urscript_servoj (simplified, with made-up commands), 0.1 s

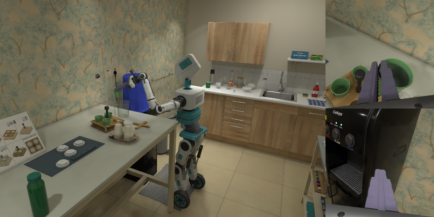R joints 56 60 -122 82 -113 -46 2, 488 -270 777, 72 63 -28, 66 -75 0, 0. L joints 102 88 -36 91 62 -97 -146, 393 674 1392, 77 44 -46, 61 -73 31, 7. Torso joints 395. Base. Camera -999 2051 1920, 52 -78 -34, -83 -56 2
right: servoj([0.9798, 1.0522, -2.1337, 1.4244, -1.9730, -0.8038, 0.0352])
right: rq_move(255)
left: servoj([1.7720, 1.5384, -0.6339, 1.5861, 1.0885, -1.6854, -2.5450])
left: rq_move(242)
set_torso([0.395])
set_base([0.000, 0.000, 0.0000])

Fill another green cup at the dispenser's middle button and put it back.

right: rq_move(254)
left: servoj([1.7338, 1.5850, -0.6453, 1.5318, 1.0167, -1.6279, -2.5450])
left: rq_move(255)
